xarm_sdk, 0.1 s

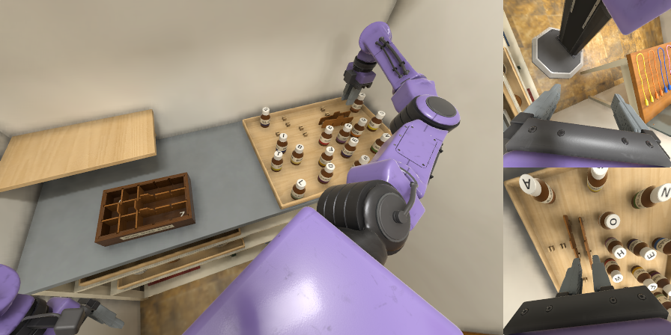R 317 -774 156, -1 1 -100, -88 47 1, 22. L 239 200 165, -50 1 -86, -54 77 32, 94. Base. Head -44 55. Camera 102 -51 640, 41 -40 -82, -69 -72 0
right.set_servo_cartesian([317.0, -773.6, 156.0, 179.5, 0.3, -117.8])
right.set_gripper_position(199)
left.set_servo_cartesian([239.2, 199.5, 165.4, 159.6, -22.7, -136.7])
left.set_gripper_position(850)
base.move(0.0, 0.0, 0.0)
head.move(-44.0, 55.2)

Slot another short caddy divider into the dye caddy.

right.set_servo_cartesian([314.9, -777.3, 112.7, 179.9, -0.2, -115.5])
left.set_servo_cartesian([239.2, 199.8, 165.4, 159.6, -22.7, -136.7])
